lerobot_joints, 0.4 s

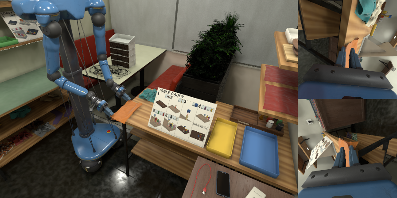R joints -17 -21 91 -53 -18 -30, 453 -156 23, 87 2 -50, -50 -1 -87, 16. L joints -37 -17 88 -65 -36 -9, 448 88 22, 87 1 -50, 50 2 87, 16. Torso joints 845. Base. Camera 1236 -959 915, -40 72 -56, 87 50 2
{"right_j1.pos": -17.3, "right_j2.pos": -21.3, "right_j3.pos": 91.3, "right_j4.pos": -52.7, "right_j5.pos": -17.6, "right_j6.pos": -30.4, "right_grip.pos": 17, "left_j1.pos": -36.6, "left_j2.pos": -17.0, "left_j3.pos": 88.1, "left_j4.pos": -65.0, "left_j5.pos": -35.5, "left_j6.pos": -8.5, "left_grip.pos": 17, "t1.pos": 845.0, "forward.pos": 0.0, "left.pos": 0.0, "turn_left.pos": 0.0}

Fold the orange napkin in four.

{"right_j1.pos": -19.2, "right_j2.pos": -24.2, "right_j3.pos": 93.8, "right_j4.pos": -55.9, "right_j5.pos": -18.9, "right_j6.pos": -26.3, "right_grip.pos": 21, "left_j1.pos": -39.8, "left_j2.pos": -19.4, "left_j3.pos": 90.5, "left_j4.pos": -65.6, "left_j5.pos": -38.3, "left_j6.pos": -6.5, "left_grip.pos": 21, "t1.pos": 845.0, "forward.pos": -0.1, "left.pos": 0.0, "turn_left.pos": 0.0}
